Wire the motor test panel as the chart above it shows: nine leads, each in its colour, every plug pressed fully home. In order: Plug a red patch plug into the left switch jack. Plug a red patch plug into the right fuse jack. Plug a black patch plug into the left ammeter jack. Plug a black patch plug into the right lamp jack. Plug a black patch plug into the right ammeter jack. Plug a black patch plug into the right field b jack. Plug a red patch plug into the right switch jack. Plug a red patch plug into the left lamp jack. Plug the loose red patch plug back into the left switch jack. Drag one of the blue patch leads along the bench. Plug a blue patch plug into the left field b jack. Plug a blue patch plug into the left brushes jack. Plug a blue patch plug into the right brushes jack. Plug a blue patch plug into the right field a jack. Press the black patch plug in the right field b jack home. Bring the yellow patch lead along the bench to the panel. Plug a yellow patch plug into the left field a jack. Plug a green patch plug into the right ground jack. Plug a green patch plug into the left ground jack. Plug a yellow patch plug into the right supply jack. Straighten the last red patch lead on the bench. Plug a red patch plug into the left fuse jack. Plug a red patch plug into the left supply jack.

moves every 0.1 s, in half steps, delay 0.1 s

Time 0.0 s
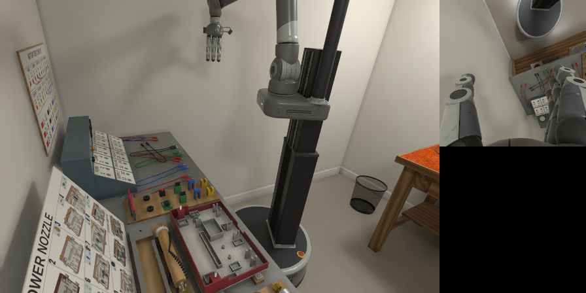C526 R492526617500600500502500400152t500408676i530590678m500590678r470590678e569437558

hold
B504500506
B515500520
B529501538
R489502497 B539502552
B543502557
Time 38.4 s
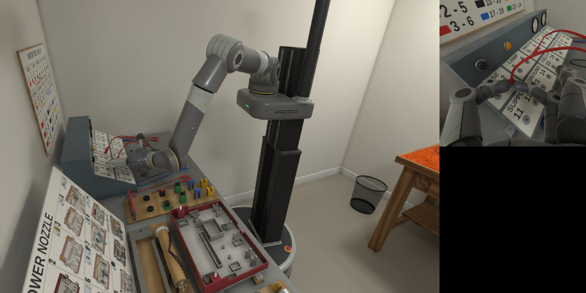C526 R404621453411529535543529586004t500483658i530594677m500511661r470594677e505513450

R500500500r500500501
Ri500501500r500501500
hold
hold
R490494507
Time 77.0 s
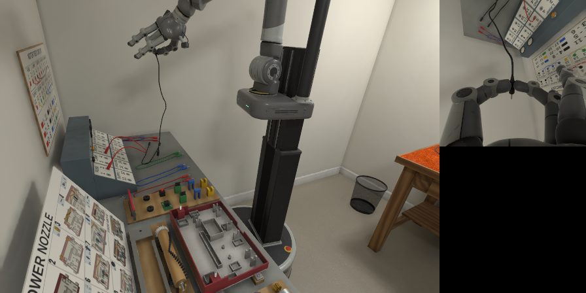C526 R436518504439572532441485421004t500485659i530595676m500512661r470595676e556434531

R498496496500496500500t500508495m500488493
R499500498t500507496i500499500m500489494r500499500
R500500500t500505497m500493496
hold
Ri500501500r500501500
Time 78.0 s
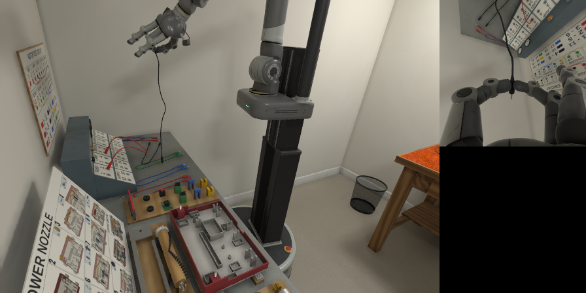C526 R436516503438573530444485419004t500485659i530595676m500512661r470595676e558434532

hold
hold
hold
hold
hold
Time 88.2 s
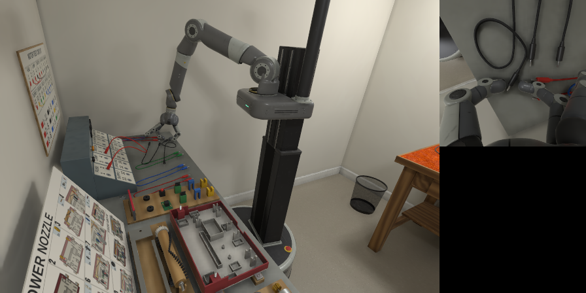C526 R426650582486598485402484491023t500475658i530625657m500521660r470624657e473495567

R512456501t500503500
R520442503502504508500
R524432503504508516500
R518442504507510519500
R507462501510510520500
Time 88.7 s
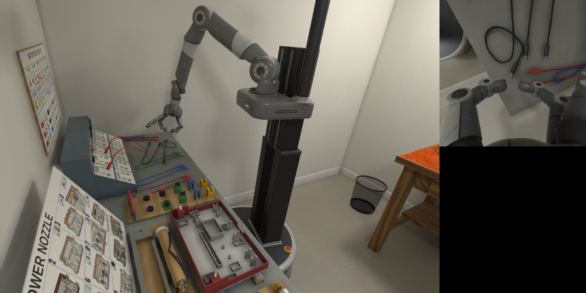C526 R430635583477597488403476495020t500477658i530625657m500521660r470625657e482481570

R499474498514510518500
R497476499521510514500e555490559
R494478496527510509500e532496533
R490484494531508500500e489490474
R487490493534504492500e453486425
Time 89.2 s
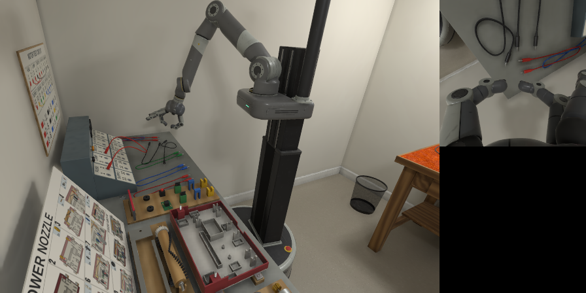C526 R429628583465593509406465498020t500477658i530625657m500521660r470625657e496474584

R485494492532502488500e443492406
R487498493530502485500e445502407
R490504494525502483500
R490508494520502486500
R492512497516502487500
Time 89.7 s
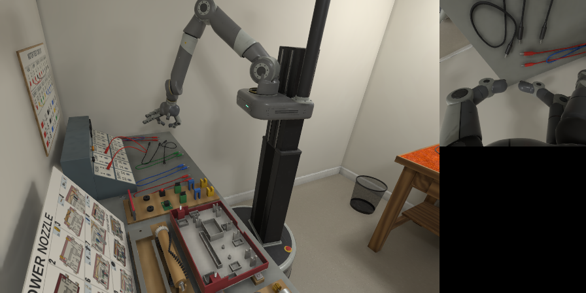C526 R427627582477591534403478492020t500477658i530625657m500521660r470625657e484474563

R496512500512500492500
R497508499
R499502498502500499500
hold
R499500498
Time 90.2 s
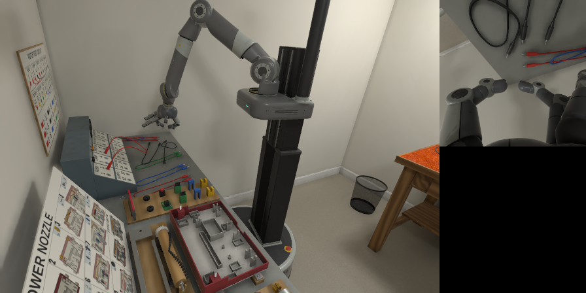C526 R426629582482590540402484491020t500477658i530625657m500521660r470625657e479477558

R498504496502504499500
R496514488506518499500
R494522479508530498500
R491528473508536498500
R492526475511536499500
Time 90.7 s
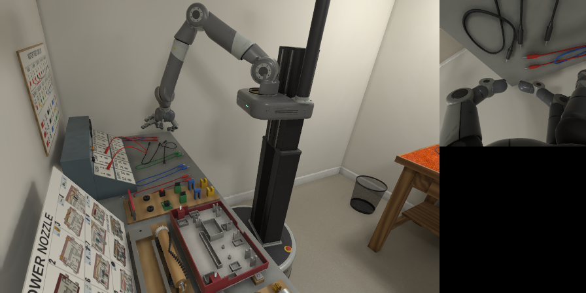C526 R425633578490588546401485506020t500477658i530625657m500521660r470625657e475481554

R493526477511536499500
R494522479508530498500
R495514487504516498500
R498504496
hold
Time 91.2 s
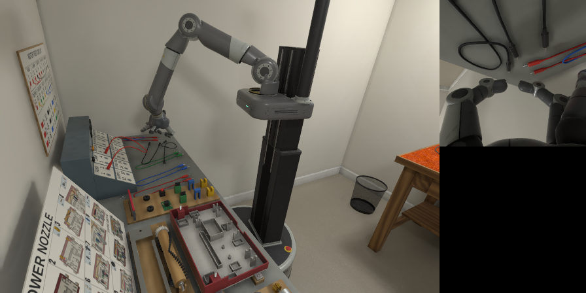C526 R424638574504585553406485530020t500477658i530625657m500521660r470625657e467492546

hold
R501514502513500498500
R500528504524502494500
R499534503528502493500
R501534502523500493500
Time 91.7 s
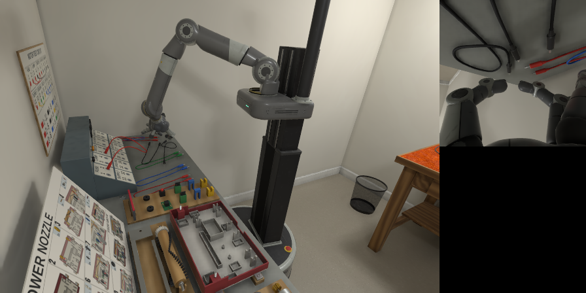C526 R424642575506578562406484529020t500477658i530625657m500521660r470625657e465498541

R502532504515500494500
R501530502506500499500
R500526500
R500518500
R500512500
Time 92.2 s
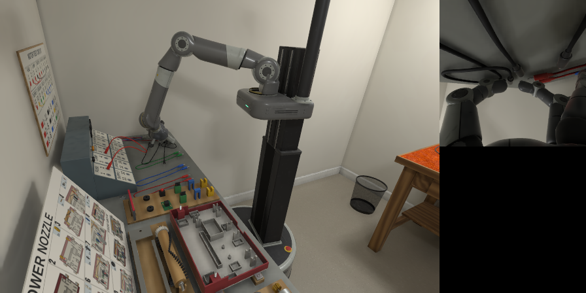C526 R424650575509572569405484528020t500478658i530625657m500521660r470625657e460510535

R500512500t500503501m500496500
Rt500503501m500495500
Rt500498501m500495500
Rm500495500
Rm500495500
